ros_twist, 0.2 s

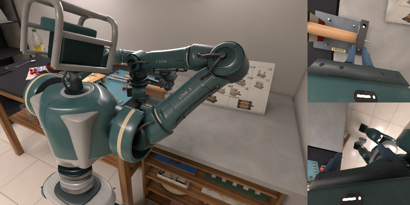R 199 -120 1133, 0 -1 -100, -84 -54 1, 110. L 593 -39 1047, 36 2 -93, 5 -100 0, 19. Base. Camera -325 -495 1573, 73 44 -52, 51 -86 0

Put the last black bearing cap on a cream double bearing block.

right_twist: {linear: {x: 0.000, y: 0.000, z: 0.000}, angular: {x: 0.00, y: 0.00, z: 0.00}}
right_gripper: {position: 0.110}
left_twist: {linear: {x: 0.000, y: 0.000, z: -0.034}, angular: {x: 0.00, y: 0.00, z: 0.00}}
left_gripper: {position: 0.000}
cmd_vel: {linear: {x: 0.000, y: 0.000}, angular: {z: 0.00}}
